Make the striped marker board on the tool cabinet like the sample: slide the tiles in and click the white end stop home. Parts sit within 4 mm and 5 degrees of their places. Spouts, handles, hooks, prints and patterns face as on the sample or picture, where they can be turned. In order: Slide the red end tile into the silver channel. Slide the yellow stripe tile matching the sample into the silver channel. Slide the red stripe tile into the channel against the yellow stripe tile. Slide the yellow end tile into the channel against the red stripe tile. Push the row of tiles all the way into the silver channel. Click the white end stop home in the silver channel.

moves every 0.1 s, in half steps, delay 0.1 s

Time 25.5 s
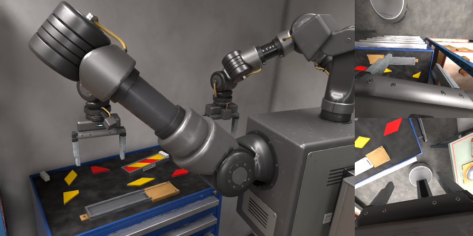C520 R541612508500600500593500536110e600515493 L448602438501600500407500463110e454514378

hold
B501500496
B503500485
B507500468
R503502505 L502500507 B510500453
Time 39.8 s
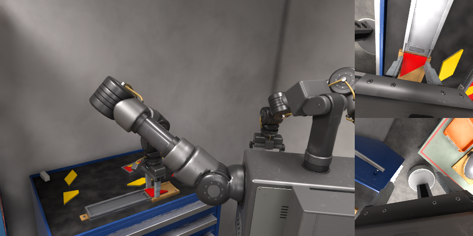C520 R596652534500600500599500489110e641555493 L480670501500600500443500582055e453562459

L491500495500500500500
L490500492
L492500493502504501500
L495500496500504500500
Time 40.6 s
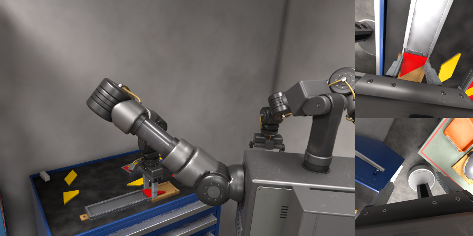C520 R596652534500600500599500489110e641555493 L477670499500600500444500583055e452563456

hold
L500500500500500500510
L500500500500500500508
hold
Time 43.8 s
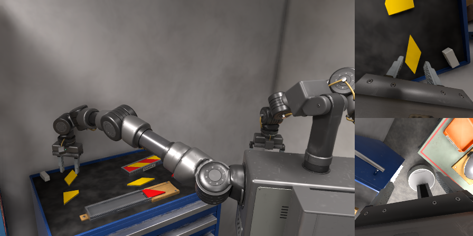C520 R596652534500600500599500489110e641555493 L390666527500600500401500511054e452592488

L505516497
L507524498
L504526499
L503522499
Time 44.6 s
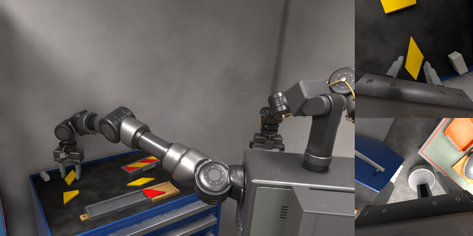C520 R596652534500600500599500489110e641555493 L391673527500600500401500511054e451594488

hold
L500500500500498500481
hold
hold
L501498498
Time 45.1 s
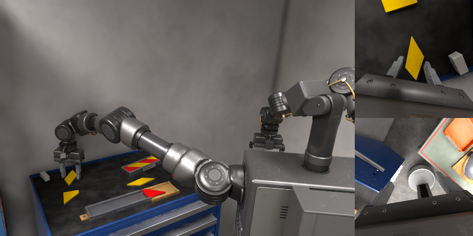C520 R596652534500600500599500489110e641555493 L391673527500600500401500510053e451594488

hold
hold
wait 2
L500490500
L500478500
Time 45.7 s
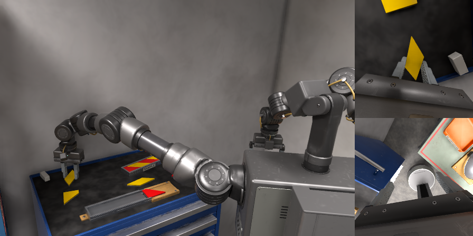C520 R596652534500600500599500489110e641555493 L391672526500600500401500510038e451594488

L503462499500502500500
L509454499500504500500
L529454495500512500500
L556460491500520500500
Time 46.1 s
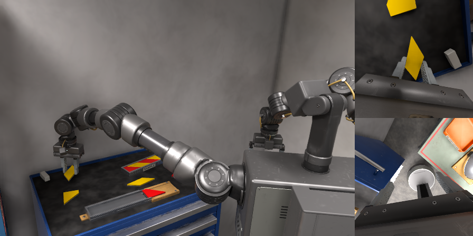C520 R596652534500600500599500489110e641555493 L392665526500600500401500512038e452590487

L589474485498534499500
L614486479498546499500e510404432
L630496476498552499500e511412428
L637498476500554500500e513426435
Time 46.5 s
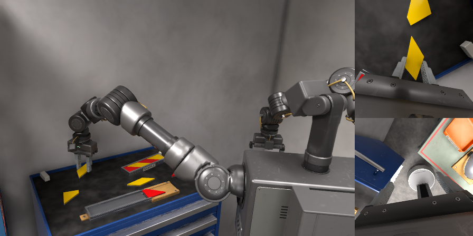C520 R596652534500600500599500489110e641555493 L410661524500600500407500536038e454574478

L638500478500554500500e518438447
L638502478499554497500
L640500479499554497500
L638500478499554497500
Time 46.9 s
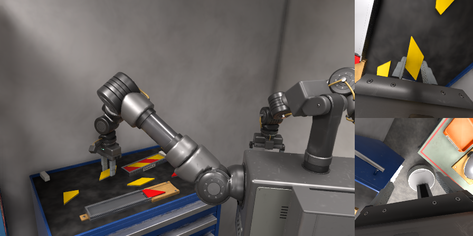C520 R596652534500600500599500489110e641555493 L440661519499600500429499571038e458558465

L638500478499554497500
L638502478499554497500e515482494
L640502479499554497500e504494499
L637502480498554499500e501504511
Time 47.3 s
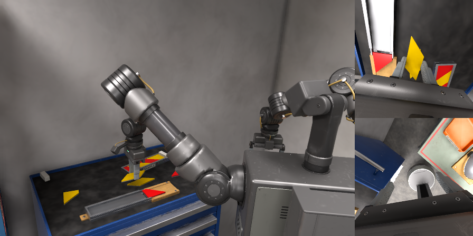C520 R596652534500600500599500489110e641555493 L467661514500600500460500591038e461554463

L631506480498554499500e510502527
L622514482499550497500e508510539
L600520485499538497500e509512543
L568526491499526497500
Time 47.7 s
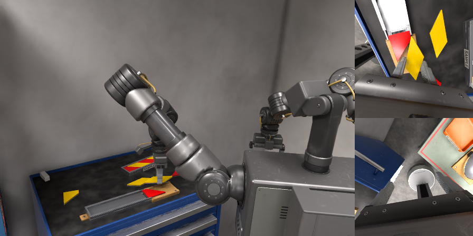C520 R596652534500600500599500489110e641555493 L488663511499600500489500599038e462554467

L535524495
L515520499
hold
hold
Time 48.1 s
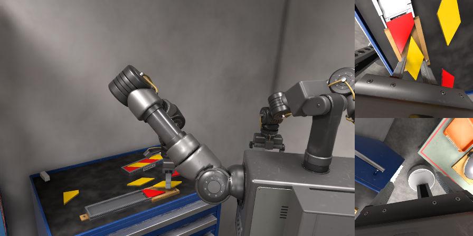C520 R596652534500600500599500489110e641555493 L494667510500600500497500600038e464556473

hold
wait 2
L500502500
L502504501
L504506499
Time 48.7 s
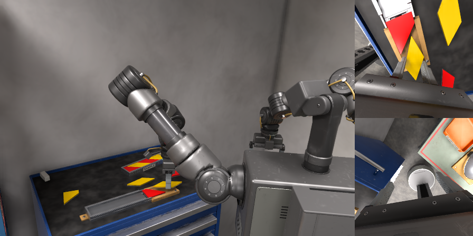C520 R596652534500600500599500489110e641555493 L494667510500600500497500600038e464557474

L506508500
L504508499
L502508501502502501500
L498508499502508501500
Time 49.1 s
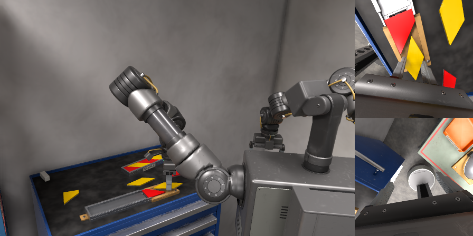C520 R596652534500600500599500489110e641555493 L495669510500600500497500600038e464558475

L495506496500516500500
L490504492500524500500
L483502488500530500500
L473502480500524500500
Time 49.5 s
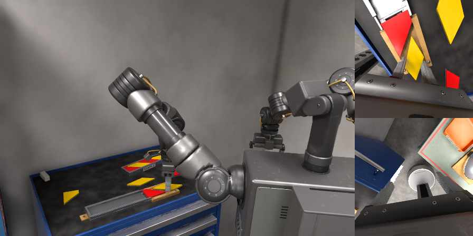C520 R596652534500600500599500489110e641555493 L494670509500600500509500600038e462559474

L465502478500514500500
L461502477499506502500
L461502477
L463502477499504502500
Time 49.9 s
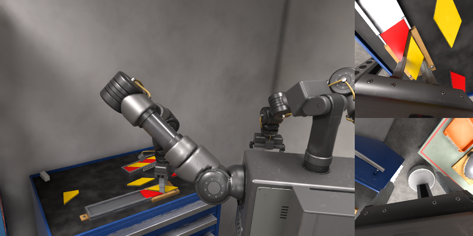C520 R596652534500600500599500489110e641555493 L488670505501600500518500598038e456561466

L469500479
L478500484499502502500
L485500489499502502500
hold
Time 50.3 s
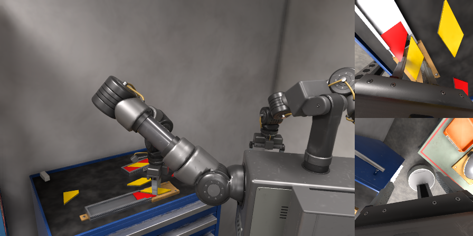C520 R596652534500600500599500489110e641555493 L483670502500600500520500598038e454562462

L497500497
hold
hold
L499500497500500500510
L501500498500500500506
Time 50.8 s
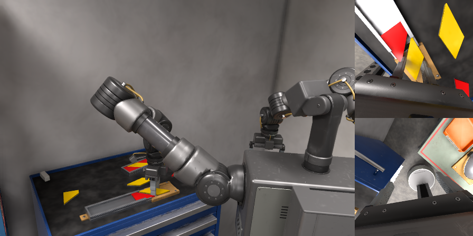C520 R596652534500600500599500489110e641555493 L482670502500600500521500598038e453563461

hold
L501500498
L501496496
L501490496
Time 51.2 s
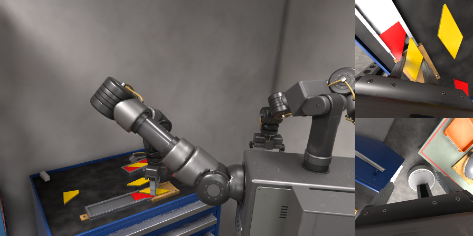C520 R596652534500600500599500489110e641555493 L482670502500600501521499598044e453563461

L503480497
L504468499498498499500
L515464518500490500510
L529468546500480500500
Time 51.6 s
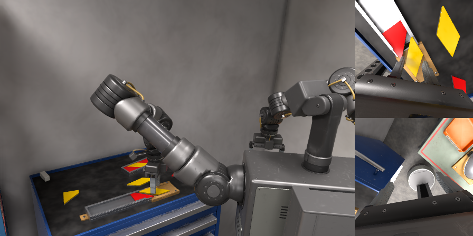C520 R596652534500600500599500489110e641555493 L482666502500600500520500598044e454561459

L546478578500468500500
L564490606500458500500e563484603
L575500622500450500500e555514619
L580506626500448500500e548538621
